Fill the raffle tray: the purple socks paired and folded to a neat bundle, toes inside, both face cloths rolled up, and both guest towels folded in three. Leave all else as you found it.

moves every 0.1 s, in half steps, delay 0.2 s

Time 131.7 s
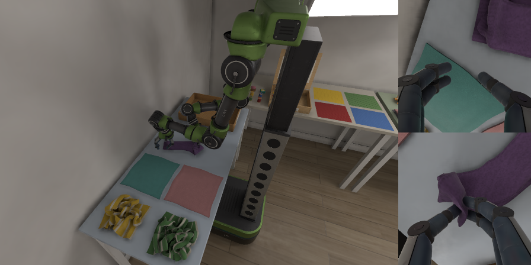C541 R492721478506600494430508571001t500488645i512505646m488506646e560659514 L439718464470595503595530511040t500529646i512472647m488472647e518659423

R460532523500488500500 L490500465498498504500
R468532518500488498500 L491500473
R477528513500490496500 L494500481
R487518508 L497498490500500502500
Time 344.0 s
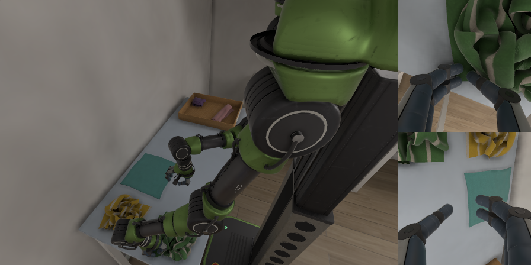C541 R469691383458589516417454533034t500474646i512525647m488525646e559636411 L450734321507600501600493506005t500512646i512489646m488489647e500632315

hold
hold
Li500499501
hold
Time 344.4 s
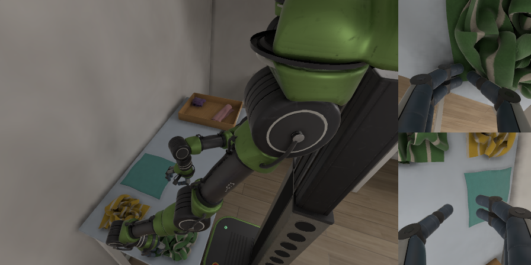C541 R469691383458589516417455533034t500474646i512525647m488525646e559636411 L449734321514599501599486506004t500512646i512490646m488490646e493629316

hold
L506502499t500509500i500489501m500489501
L508504499t500512500i500483501m500483501
L508504499i500482501m500482501
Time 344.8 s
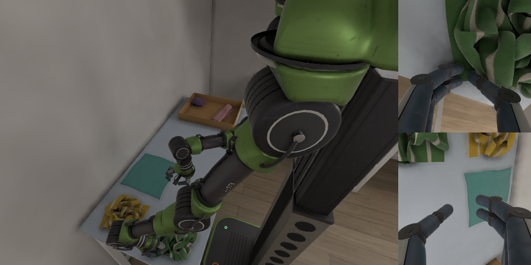C541 R469691383458589516417454533034t500474646i512525647m488525646e559636411 L450734321514599501599486506007t500514646i512489646m488489646e493629316

L508502501t500508500i500483501m500483501
L510502501500498502500i500485502m500486501
L510502501500498504500t500505500m500488501
L512504501500500504500t500502500i500492501m500492501
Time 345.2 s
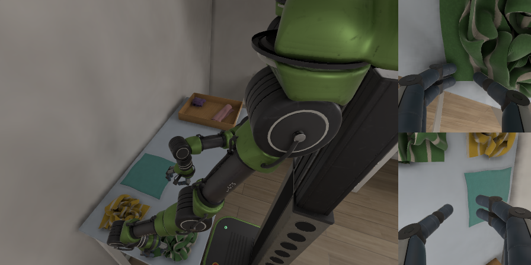C541 R469691383457589516417454533034t500474646i512525647m488525646e559636411 L451734321514599501599486506028t500523645i512477645m488477645e494629316

L512504501501500506500t500494499i500502501m500503501
L512504501499500506500t500488497i500509499m500510499
L514504500499500506500t500485495i500512498m500513498
L512506501499500512500i500510498m500510498
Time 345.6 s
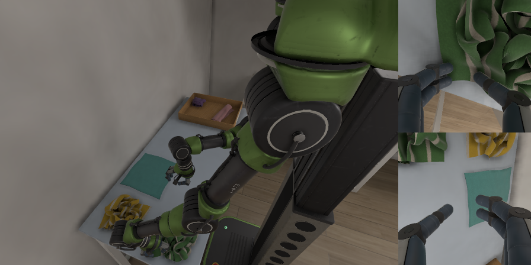C541 R469691383458589516417455533034t500474646i512525647m488525646e559636411 L452734321511599501599489506024t500518644i512477645m488477645e500631315

L508504501500500516500t500496499i500505499
L506502501500500514500t500502502i500501501m500501501
Lt500504504i500498502m500498502
Lt500505504i500497502m500497502
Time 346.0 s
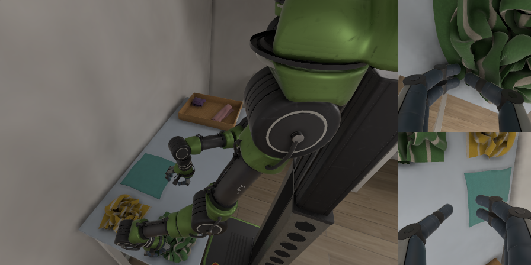C541 R469691383458589516417455533034t500474646i512525647m488525646e559636411 L453735321503600501600496506005t500509641i512486644m488486644e507634315

Li500498501
Li500499501
hold
Lt500501501i500502500m500502500
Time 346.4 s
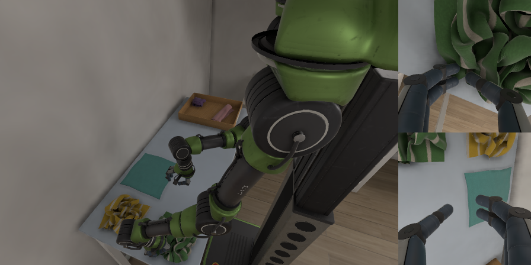C541 R469691383458589516417454533034t500474646i512525647m488525646e559636411 L453735321502600501600498506009t500510643i512484646m488484645e507634315

Lt500496499i500506498m500506498
Lt500491496i500510496m500510496
Lt500491496i500509497m500509497
hold
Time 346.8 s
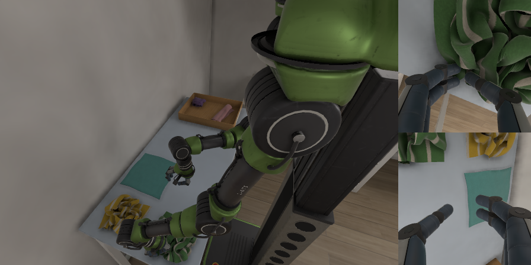C541 R469691383458589516417454533034t500474646i512525647m488525646e559636411 L453735321502600501600498506000t500506641i512489644m488489644e508634315

Lt500494498m500505499
Li500506498
L502502500t500493498m500505498
Li500507498m500506498
L502504500
Lt500493497
L502502500m500507498
Lt500492497i500508498
hold
Li500508497
